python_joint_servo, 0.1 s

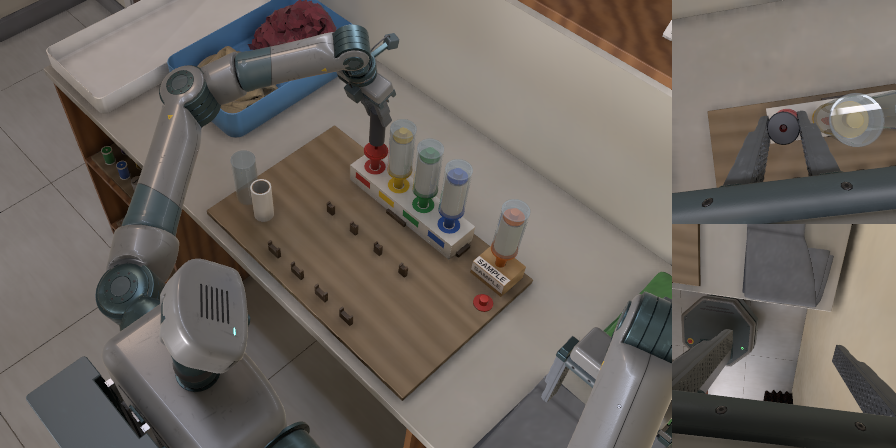R joints 5 133 23 92 -42 109 -162, 379 -468 477, 0 0 -100, 0 -100 0, 128. L joints 106 42 -87 82 -93 90 -140, 754 310 242, 34 0 -94, 0 -100 0, 34. Torso joints 582. Base. Camera -145 -536 1461, 41 45 -80, 74 -67 0
right.servo_j([0.086, 2.329, 0.393, 1.605, -0.736, 1.910, -2.830])
right.gripper.move(0.128)
left.servo_j([1.847, 0.728, -1.512, 1.424, -1.632, 1.570, -2.446])
left.gripper.move(0.034)
torso.move(0.582)
base.move(0.000, 0.000, 0.000)

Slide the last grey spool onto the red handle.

right.servo_j([0.086, 2.330, 0.394, 1.604, -0.736, 1.910, -2.831])
left.servo_j([1.816, 0.742, -1.520, 1.453, -1.648, 1.539, -2.431])
left.gripper.move(0.031)
